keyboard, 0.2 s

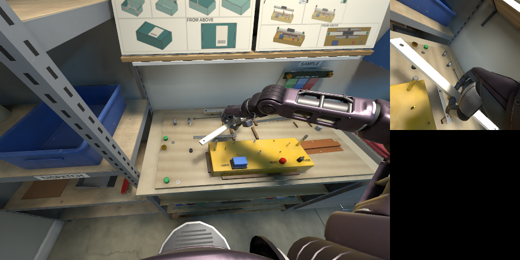R 135 386 360, 0 100 1, -63 -1 78, 8, tips 14 24 91, 15 53 92, 5 37 56, -8 35 51, -18 34 46. Base. Camera 548, 0 75 66, 100 0 0

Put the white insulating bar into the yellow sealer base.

> d29 r1 s11 e8 x3
